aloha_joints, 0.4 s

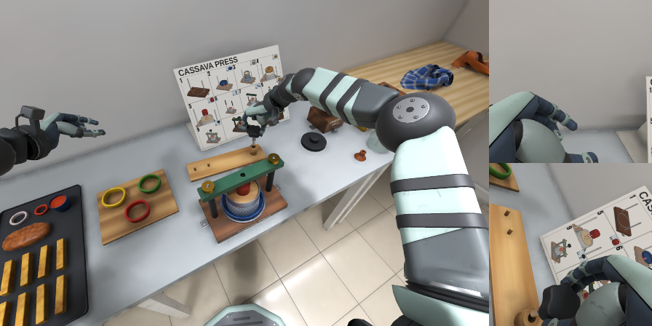R joints 113 16 49 61 25 -33 -72, 653 -86 139, -2 0 -100, 63 78 -1, 39, tips 13 13 105, 21 64 105, 5 66 106, -8 33 50. L joints 144 81 51 116 41 12 -2, 551 314 270, 49 -66 -57, -81 -59 -1, 20, tips 13 -17 105, 13 -62 106, 6 -36 62, -8 -34 55. Torso joints 758. Base. Head -5 50. Camera 132 -5 606, 63 -6 -77, -9 -100 0
[2.507, 1.409, 0.897, 2.032, 0.720, 0.206, -0.032, 0.25, 0.013, -0.017, 0.105, 0.013, -0.062, 0.106, 0.006, -0.036, 0.062, -0.008, -0.034, 0.055, 1.970, 0.286, 0.848, 1.061, 0.441, -0.580, -1.256, 0.48, 0.013, 0.013, 0.105, 0.021, 0.064, 0.105, 0.005, 0.066, 0.106, -0.008, 0.033, 0.050, 0.758, 0.000, 0.000, 0.000, -0.093, 0.877]

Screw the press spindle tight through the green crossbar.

[2.506, 1.409, 0.896, 2.031, 0.719, 0.205, -0.033, 0.25, 0.013, -0.017, 0.104, 0.013, -0.062, 0.106, 0.006, -0.036, 0.061, -0.008, -0.034, 0.055, 2.184, 0.400, 0.893, 1.421, 0.496, -0.524, -1.204, 0.30, 0.015, 0.037, 0.099, 0.019, 0.053, 0.103, 0.005, 0.053, 0.102, -0.008, 0.034, 0.048, 0.758, 0.000, 0.000, 0.000, -0.090, 0.876]
